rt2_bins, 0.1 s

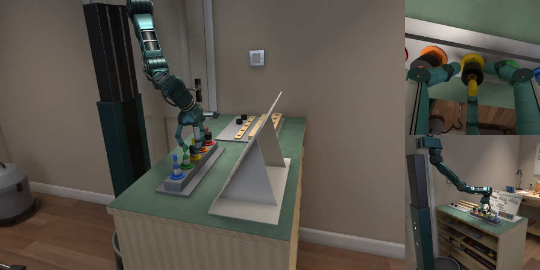R 450 -287 949, 0 0 -100, -26 -96 0, 41, tips 0 -29 152, 25 14 152, -25 14 152. Base. Camera 905 -1141 1332, -41 85 -33, 91 42 -7

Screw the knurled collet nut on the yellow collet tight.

0 128 128 128 128 128 128 184 128 128 128 128 128 128 129 128 128 128 128 128
